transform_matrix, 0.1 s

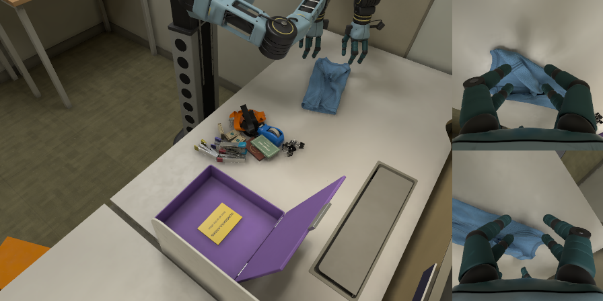R 357 85 853, -3 7 -100, -54 84 7, 49, tips 19 -33 131, 19 32 131, -19 32 131, -19 -32 131. L 519 139 844, 7 -8 -99, 57 -81 11, 49, tips 19 33 131, 19 -33 131, -19 -33 131, -19 33 131. Base. Camera 611 -1036 1563, -31 56 -77, 88 48 0
right matrix: -0.840 -0.542 -0.030 0.357 -0.543 0.837 0.065 0.085 -0.010 0.071 -0.997 0.853; gripper: 0.049; thumb: 0.019 -0.033 0.131; index: 0.019 0.032 0.131; middle: -0.019 0.032 0.131; ring: -0.019 -0.032 0.131
left matrix: 0.819 0.570 0.070 0.519 0.574 -0.815 -0.082 0.139 0.010 0.107 -0.994 0.844; gripper: 0.049; thumb: 0.019 0.033 0.131; index: 0.019 -0.033 0.131; middle: -0.019 -0.033 0.131; ring: -0.019 0.033 0.131
base: 0.000 0.000 0.000

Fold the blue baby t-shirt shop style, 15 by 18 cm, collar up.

right matrix: -0.904 -0.427 -0.029 0.364 -0.428 0.901 0.073 0.113 -0.005 0.079 -0.997 0.844; gripper: 0.050; index: 0.019 0.033 0.131; middle: -0.019 0.033 0.131; ring: -0.019 -0.033 0.131
left matrix: 0.906 0.419 0.055 0.522 0.421 -0.905 -0.056 0.156 0.026 0.074 -0.997 0.837; gripper: 0.050; index: 0.019 -0.034 0.131
base: 0.000 0.000 0.001
